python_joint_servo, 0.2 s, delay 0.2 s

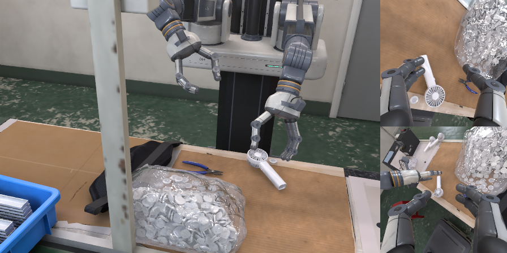R joints 4 101 91 43 -77 60, 649 -49 244, 40 64 -66, 53 -75 -41, 47, tips 0 -33 146, 12 31 146, -12 31 146. L joints 0 89 93 10 -54 112, 705 140 104, 58 -14 -81, 31 -87 38, 75, tips 0 47 146, 12 -45 147, -12 -45 147. Torso joints 549. Camera 1575 139 624, -85 -21 -48, -25 97 2
right.servo_j([0.068, 1.762, 0.091, 0.747, -1.347, 1.047])
right.gripper.move(0.047)
right.move_thumb(0.000, -0.033, 0.146)
right.move_index(0.012, 0.031, 0.146)
right.move_middle(-0.012, 0.031, 0.146)
left.servo_j([0.008, 1.557, 0.093, 0.180, -0.943, 1.953])
left.gripper.move(0.075)
left.move_thumb(0.000, 0.047, 0.146)
left.move_index(0.012, -0.045, 0.147)
left.move_middle(-0.012, -0.045, 0.147)
torso.move(0.549)

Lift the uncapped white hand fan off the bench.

right.servo_j([0.068, 1.764, 0.091, 0.747, -1.348, 1.048])
right.gripper.move(0.048)
right.move_index(0.012, 0.032, 0.146)
right.move_middle(-0.012, 0.032, 0.146)
left.servo_j([-0.216, 1.548, 0.050, -0.316, -1.031, 2.406])
left.move_middle(-0.012, -0.046, 0.146)
